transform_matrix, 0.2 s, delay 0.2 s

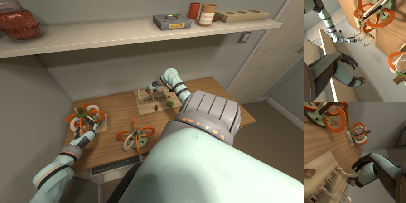R 353 -550 190, 32 -27 -91, 67 74 2, 26, tips 13 20 104, 18 59 105, 3 59 105. L 410 -109 306, 90 -36 -25, 38 92 2, 35, tips 12 -15 104, 18 -63 105, 3 -63 105. Base. Head -57 49. Camera 34 -68 750, 36 -55 -76, -84 -55 0
right matrix: -0.667 0.674 0.318 0.353 0.617 0.739 -0.270 -0.550 -0.417 0.016 -0.909 0.190; gripper: 0.026; thumb: 0.013 0.020 0.104; index: 0.018 0.059 0.105; middle: 0.003 0.059 0.105
left matrix: -0.225 0.380 0.897 0.410 0.110 0.925 -0.364 -0.109 -0.968 0.017 -0.249 0.306; gripper: 0.035; thumb: 0.012 -0.015 0.104; index: 0.018 -0.063 0.105; middle: 0.003 -0.063 0.105
base: 0.000 0.000 0.000
head: -0.994 0.855

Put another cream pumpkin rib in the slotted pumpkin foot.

right matrix: -0.655 0.670 0.350 0.383 0.591 0.743 -0.315 -0.613 -0.471 0.001 -0.882 0.182; index: 0.018 0.059 0.106
left matrix: -0.225 0.380 0.897 0.411 0.110 0.925 -0.364 -0.109 -0.968 0.017 -0.250 0.305; gripper: 0.036
